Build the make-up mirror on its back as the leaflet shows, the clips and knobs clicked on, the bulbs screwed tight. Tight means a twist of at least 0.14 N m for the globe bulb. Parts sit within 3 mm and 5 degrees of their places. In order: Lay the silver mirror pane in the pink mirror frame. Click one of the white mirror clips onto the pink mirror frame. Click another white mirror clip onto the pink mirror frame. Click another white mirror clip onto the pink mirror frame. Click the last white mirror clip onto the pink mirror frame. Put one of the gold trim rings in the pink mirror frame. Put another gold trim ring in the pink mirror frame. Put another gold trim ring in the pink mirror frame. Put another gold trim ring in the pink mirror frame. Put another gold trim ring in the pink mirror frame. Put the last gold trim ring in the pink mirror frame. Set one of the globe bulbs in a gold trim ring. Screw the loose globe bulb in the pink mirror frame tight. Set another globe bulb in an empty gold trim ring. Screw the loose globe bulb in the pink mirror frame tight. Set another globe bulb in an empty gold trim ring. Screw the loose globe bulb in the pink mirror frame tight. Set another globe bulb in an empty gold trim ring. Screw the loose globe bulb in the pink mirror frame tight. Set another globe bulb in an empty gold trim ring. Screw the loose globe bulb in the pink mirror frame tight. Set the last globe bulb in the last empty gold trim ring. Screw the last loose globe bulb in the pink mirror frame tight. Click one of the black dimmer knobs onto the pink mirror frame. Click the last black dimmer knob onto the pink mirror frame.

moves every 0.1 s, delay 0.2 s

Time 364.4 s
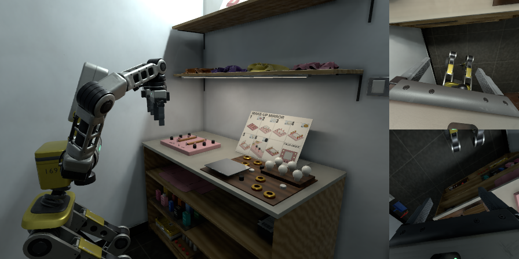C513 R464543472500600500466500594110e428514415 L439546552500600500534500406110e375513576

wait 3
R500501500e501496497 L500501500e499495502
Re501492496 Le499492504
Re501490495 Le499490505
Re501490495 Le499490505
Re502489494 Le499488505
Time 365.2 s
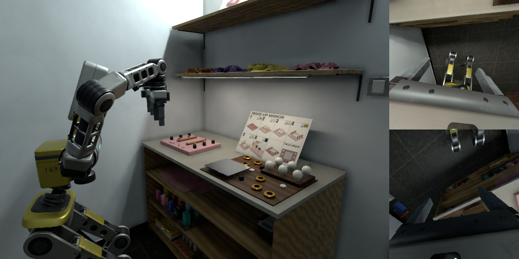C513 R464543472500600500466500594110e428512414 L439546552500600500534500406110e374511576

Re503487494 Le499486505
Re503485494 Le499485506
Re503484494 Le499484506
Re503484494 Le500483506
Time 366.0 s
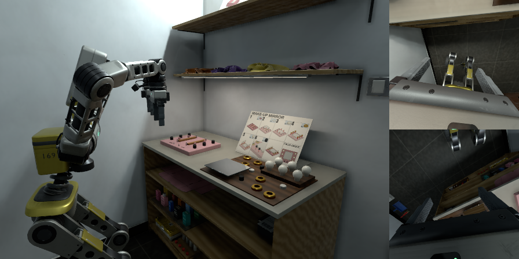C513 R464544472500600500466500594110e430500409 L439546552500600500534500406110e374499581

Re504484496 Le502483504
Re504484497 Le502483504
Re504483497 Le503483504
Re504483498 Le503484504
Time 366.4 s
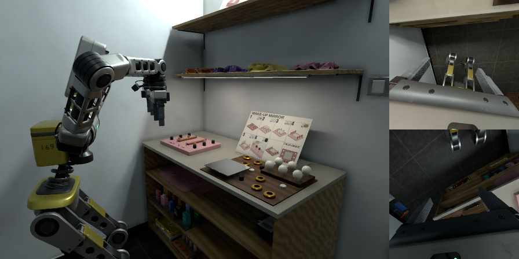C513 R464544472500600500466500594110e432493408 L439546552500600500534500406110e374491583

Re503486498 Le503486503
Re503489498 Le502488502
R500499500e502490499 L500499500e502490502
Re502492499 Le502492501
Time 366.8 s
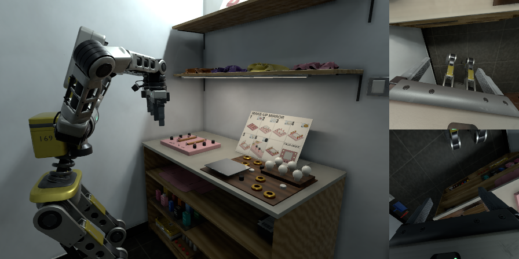C513 R464544472500600500466500594110e434486407 L439547552500600500534500406110e375484585

R500499500
Re501497500 Le501496500
hold
hold
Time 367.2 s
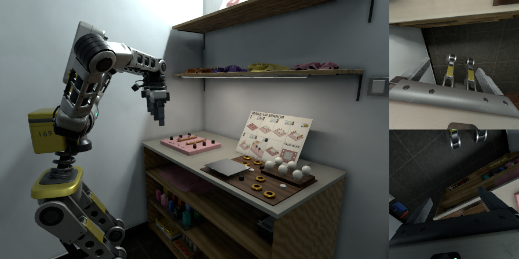C513 R464544472500600500466500594110e435483406 L439546552500600500534500406110e376481585

hold
hold
B500500501
B500500510
B500500526
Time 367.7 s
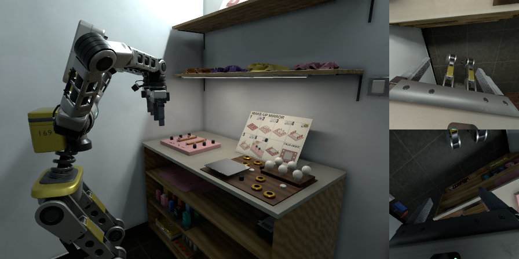C513 R464543472500600500466500594110e435482406 L439546552500600500534500406110e376480585

B500500543
L499500501 B500500555
R500500501 L499500501 B500500562
R500500501 B500500562
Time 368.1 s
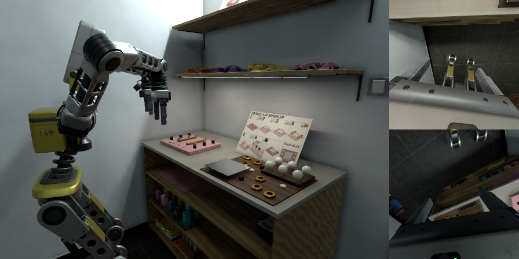C513 R465543479500600500460500592110e440482412 L434546557500600500540500409110e369480586

B500500556
B500500543
B500500527
R500500499 B502500510
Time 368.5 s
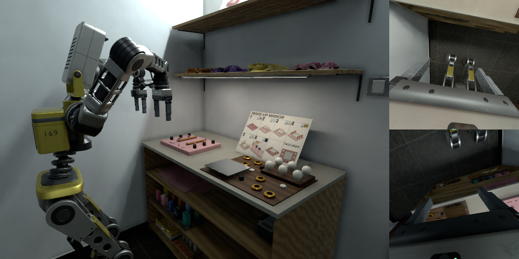C513 R464543498500600500444500583110e452482427 L420546569500600500556500417110e350480585

R500500498 L501500499 B509500501
R501500499 B521500498
B535500499
L502501502 B547500500
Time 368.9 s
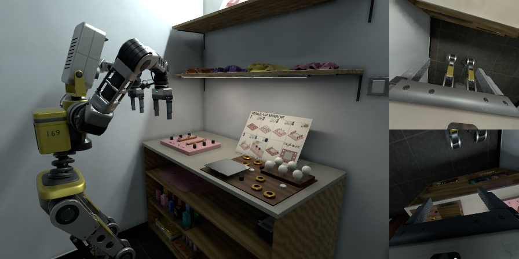C513 R464543503500600500440500580110e456482432 L416546572500600500560500420110e347480585

B556500500
B561500500
B562500500
B560500500
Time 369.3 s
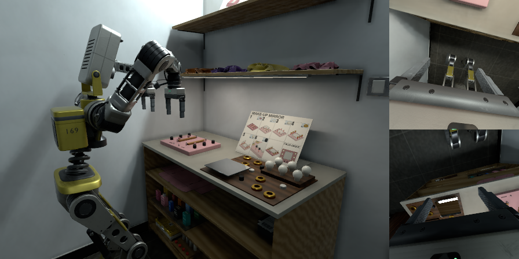C513 R479543515500600500440500580110e471482443 L432546583500600500560500420110e362480597

B555500500
B548500500
B537500500
B525500500
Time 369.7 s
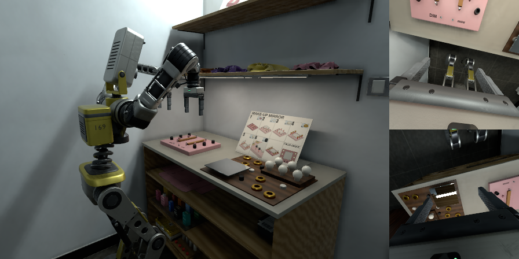C513 R500543531500600500440500580110e492482459 L453547599500600500560500420110e383480613

B511500500
hold
hold
Le500503504 B501500500
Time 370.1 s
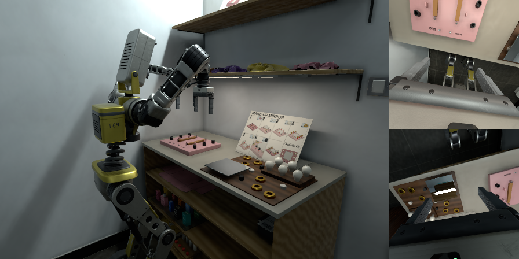C513 R510544538500600500440500580110e502482466 L463547607500600500560500420110e393480620

Le502512514
Le503521521
Le505524522
Le506525521
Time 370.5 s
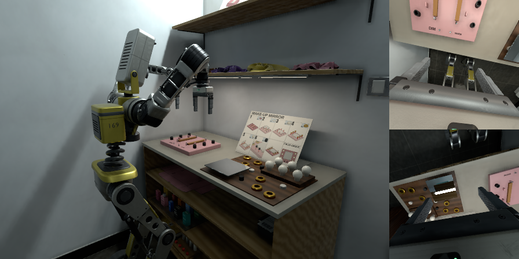C513 R510543538500600500440500580110e502482466 L463546606500600500560500420110e393483622

Le507525519
Le508525517
Le509525515
Le509525513
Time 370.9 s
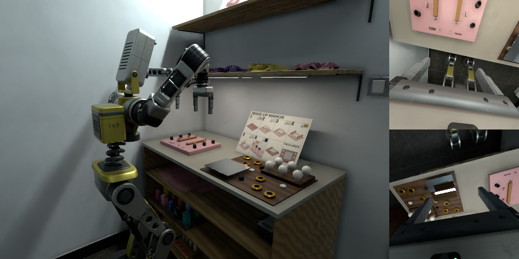C513 R510543538500600500440500580110e502482466 L463546606500600500560500420110e395493632

Le510525512
Le512525510
Le512526509
Le510523507
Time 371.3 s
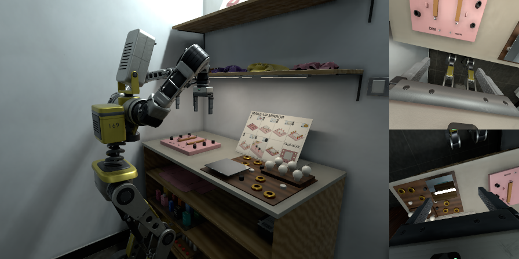C513 R510543538500600500440500580110e502482466 L463546606500600500560500420110e399504638

hold
hold
hold
Re505504500
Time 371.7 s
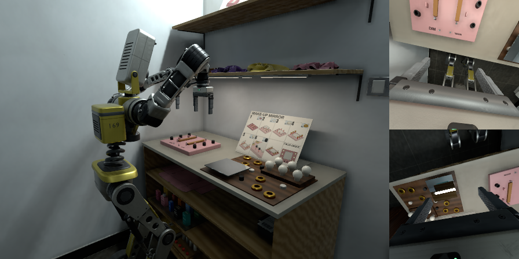C513 R510543538500600500440500580110e502482466 L463546606500600500560500420110e403513641

Re513513498
Re519520498
Re521523499
Re520523500
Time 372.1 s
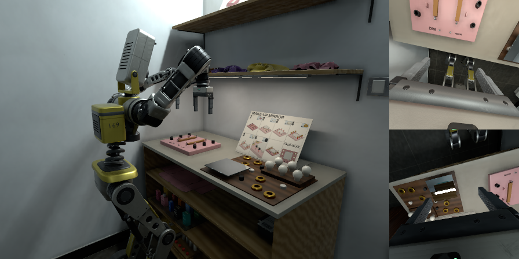C513 R510543538500600500440500580110e504485466 L463546606500600500560500420110e403513640

Re519523502
Re517523503
Re516523504
Re515523505
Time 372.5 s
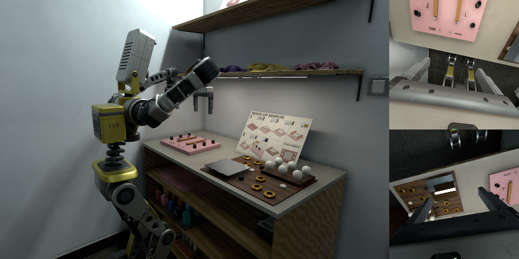C513 R510543538500600500440500580110e513495466 L463546606500600500560500420110e403512640

Re514523506
Re513523507
Re511521508
Re507515506
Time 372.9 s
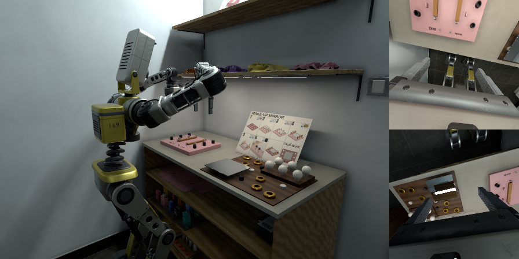C513 R510543538500600500440500580110e519505468 L463546606500600500560500420110e403513640

hold
hold
hold
hold
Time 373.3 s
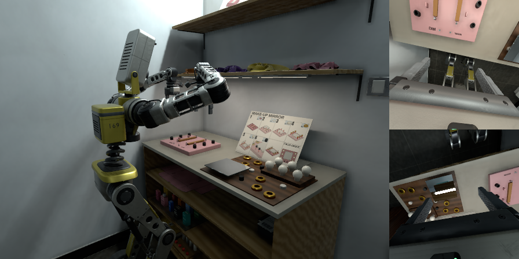C513 R510543538500600500440500580110e522511470 L463546606500600500560500420110e403513640

R502507501500502500460 L504505498500500500460e504497498
R504516502499506500460 L509510495500500501460e506494497
R507530503498511501460 L517517490500500500460e514497495
R509542504498516501460 L524524486500500500460
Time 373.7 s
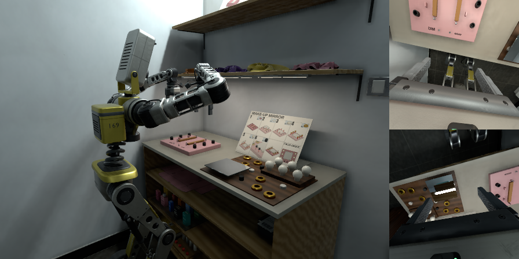C513 R510545538500600500442500581092e523511470 L464548606500600500560500420092e403512640

R510550504498520502460 L530530482500500500460
R511553503498522502462 L533533480500500500462
R514554501498526502500 L533534479500499500500
R516553499498531502500 L533534479499498499500
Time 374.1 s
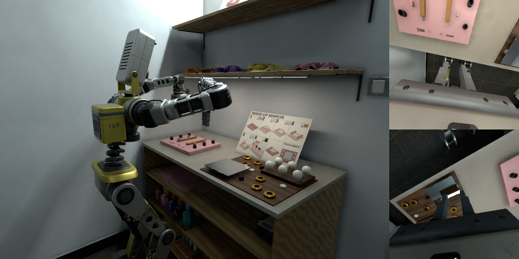C513 R514564540497600497465502594013e525518471 L475559599499600500560501420013e413513638

R518550496498537504500e502519494 L534533478499497499500
R520547492498541505500e500516489 L533533477499495500500
R522540489499544505500 L533533476499492500500
R523533487500546505500 L533532475498489499500
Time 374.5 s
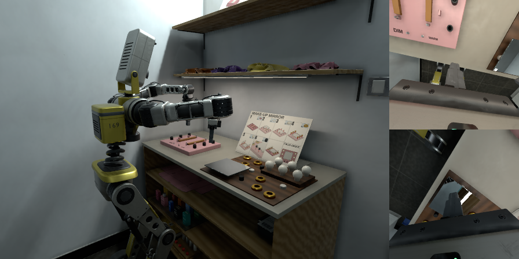C513 R522587539490599496514505599000e527527469 L490573590499600500563500422000e428519631

R524526485500546505500 L533531474497485499500
R524520483501546505500 L532531473497482499500
R524515482503546505500 L532530471496476499500
R524511481504546505500 L531529469495470498500
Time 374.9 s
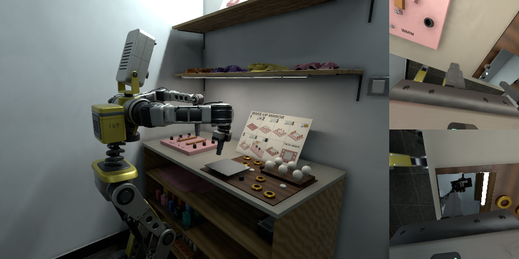C513 R532601533482598505573510568000e525534462 L504588579500600496576498436000e442527621

R525507481504545504500e486502473 L528525469494464497500
R526504480504545503500e485500473 L525521470494460496500
R527502479505546502500e484500473 L521516474494457494500
R527502478506546502500 L517512476495457494500
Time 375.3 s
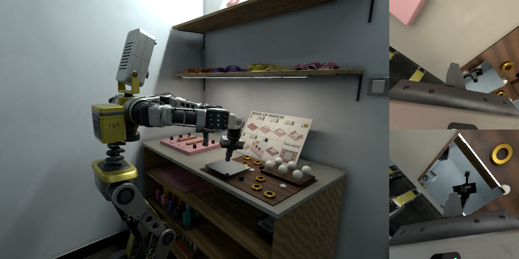C513 R543605525485596523599514507000e521537450 L517599566506599490597492478000e452535609

R527501478506545500500 L515509478496459494500
R527501478505542499500 L514509480497462494500
R522501482504535499500 L511507485497469494500
R516501487503525499500 L508505490498477495500
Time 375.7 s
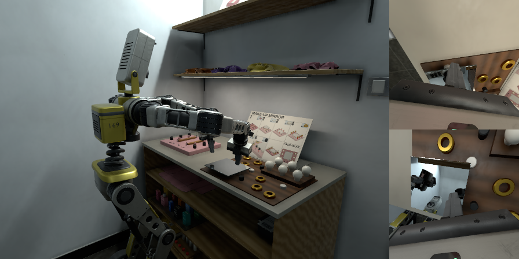C513 R555606515504593535581518444000e514538439 L525605556521598492591484539000e455538602

R508502494501514500500 L504504495499487498500
R503504498 L501504498
R500504500500500500500
R500502500 L500502501
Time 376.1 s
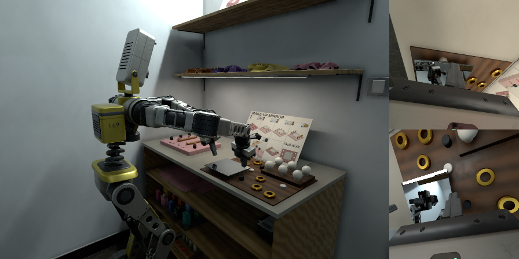C513 R561606510516592536559520422000e510538435 L528607552527596496575481563000e457538597

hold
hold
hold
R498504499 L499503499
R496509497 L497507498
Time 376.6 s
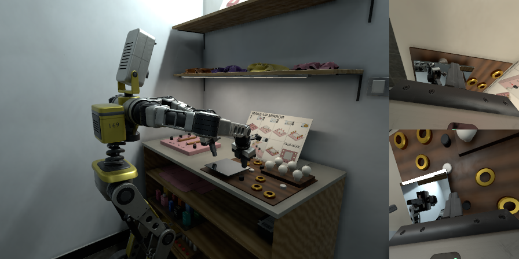C513 R561607510516592536560520423000e511538435 L527608552527596496575481563000e457539597

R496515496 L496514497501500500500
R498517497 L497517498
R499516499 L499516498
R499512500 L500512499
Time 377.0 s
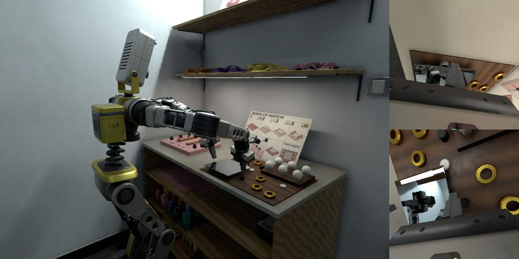C513 R559612509516592536560520423000e510539434 L526612551527596497575480563000e457540597

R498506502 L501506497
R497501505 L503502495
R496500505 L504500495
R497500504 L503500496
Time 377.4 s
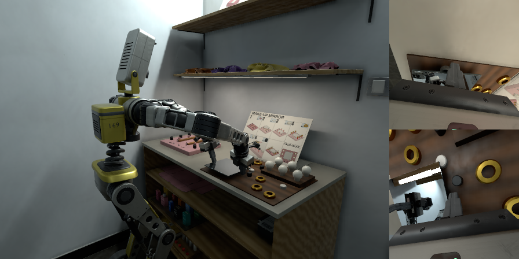C513 R559616510516592536560520423000e511540435 L527616550527596497575480563000e458543595

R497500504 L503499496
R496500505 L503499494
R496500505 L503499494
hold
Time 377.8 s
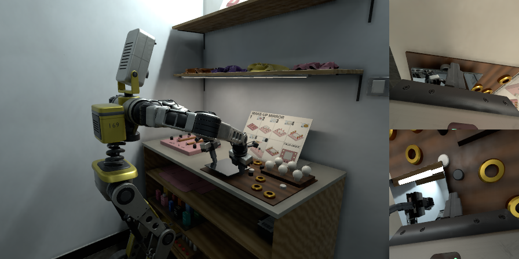C513 R558616511516592535560519422000e511540435 L528617550527596498575480563000e458544593

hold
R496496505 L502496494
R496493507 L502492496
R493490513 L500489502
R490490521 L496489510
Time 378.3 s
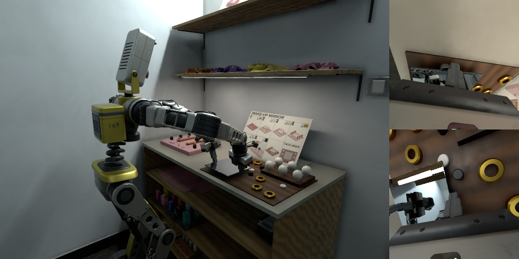C513 R558616510517592534559519422000e511540435 L528616549526596499575480563000e458543592

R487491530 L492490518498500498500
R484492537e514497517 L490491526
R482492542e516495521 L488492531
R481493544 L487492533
